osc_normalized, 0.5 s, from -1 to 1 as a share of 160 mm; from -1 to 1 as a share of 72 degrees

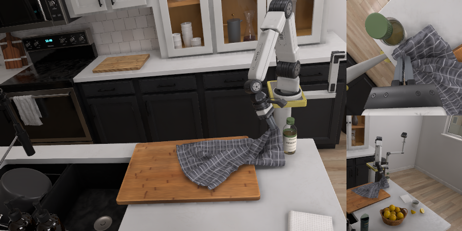R 430 -104 130, 16 41 -90, 87 -50 -7, 3. Camera 1486 -233 819, -84 -23 -49, -17 97 -16

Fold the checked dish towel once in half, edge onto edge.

[-0.236, 0.059, -0.382, -0.023, -0.001, -0.084, 1.00]
